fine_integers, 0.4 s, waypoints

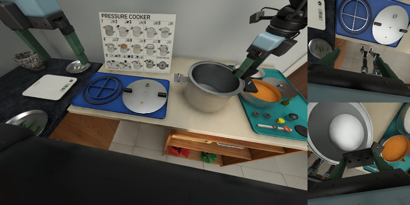R 552 -264 191, 1 0 -100, 64 -77 1, 79. L 398 304 271, 0 0 -100, 0 -100 0, 110. Base. Camera 178 13 421, 59 11 -80, 18 -98 0
55178,-26426,19085,29526,10585,183,7934,39814,30353,27085,-31411,0,-9,11000,0,0,0

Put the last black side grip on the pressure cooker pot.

56367,-16054,18085,26512,16806,173,6939,39804,30363,27084,-31416,2,-4,11000,1,3,0
